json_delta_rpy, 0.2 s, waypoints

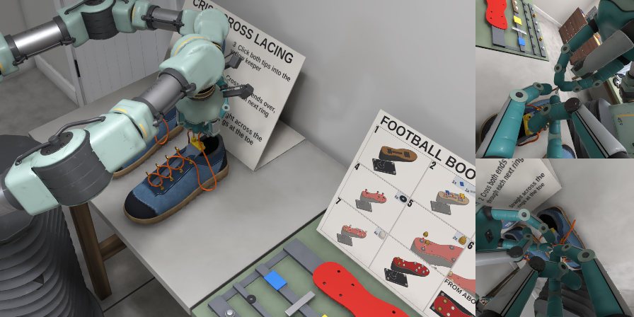R 585 21 214, 3 36 -93, -46 -82 -34, 11, tips 0 28 102, 5 3 144, -6 4 144. L 589 42 203, -17 -89 -43, -32 -36 88, 21, tips 0 -28 100, 12 -7 146, -12 -7 146. Base. Camera 533 -887 1000, 10 71 -70, 99 -14 0

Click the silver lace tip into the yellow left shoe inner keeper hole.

{"right": {"position": {"x": -0.6, "y": -0.1, "z": 1.1}, "grip": 0.13, "thumb": {"thumb_x": 0.0, "thumb_y": 0.1, "thumb_z": -0.6}, "index": {"index_x": -19.0, "index_y": 0.4, "index_z": -11.5}, "middle": {"middle_x": 15.2, "middle_y": -4.4, "middle_z": -9.1}}, "left": {"position": {"x": -3.6, "y": 0.3, "z": 6.1}, "rotation": {"roll": 14.5, "pitch": -8.4, "yaw": 6.0}, "thumb": {"thumb_x": 0.0, "thumb_y": 0.1, "thumb_z": -0.4}, "index": {"index_x": 0.3, "index_y": -0.2, "index_z": 0.2}, "middle": {"middle_x": -0.1, "middle_y": -0.1, "middle_z": 0.0}}, "base": {"forward": 0.0, "left": -0.1, "turn_left": 0.0}}
